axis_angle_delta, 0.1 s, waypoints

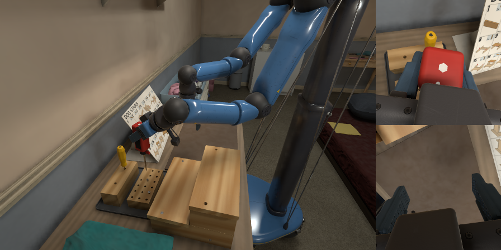R 465 240 238, 0 -1 -100, 97 -25 0, 94. L 612 427 286, 72 -26 -64, -35 -94 -1, 46. Base. Camera 324 963 681, 16 -84 -52, -98 -19 0

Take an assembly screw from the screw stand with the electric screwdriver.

right position: 0.0 0.0 0.0; rotation: 0.27 0.82 0.50 0.4
left position: 0.0 0.0 0.4; rotation: -0.52 -0.07 0.85 0.4; gripper: 3.7
base: 0.1 0.0 0.0
